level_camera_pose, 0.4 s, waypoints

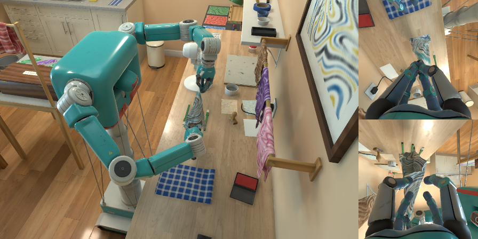R 58 864 833, -1 50 86, -70 -62 35, 34, tips 0 -24 123, 23 0 123, 0 23 123, -23 0 123. L 109 721 973, -9 99 -5, -96 -10 -28, 0, tips 0 6 125, 7 0 128, 0 -6 124, -7 0 128. Base. Camera 2011, 0 69 73, 100 1 0
R514716458499550586430438535034t500500500i500500500m500500500r500500500 L527680493491599495404490472000t500500500i500500500m500500500r500500500 B500500500

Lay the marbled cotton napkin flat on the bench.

R515716460496550586428438533034t500500501i501500500m500501500r499500500 L528680493498600499400498497000t500485490i474500485m500521487r525500485
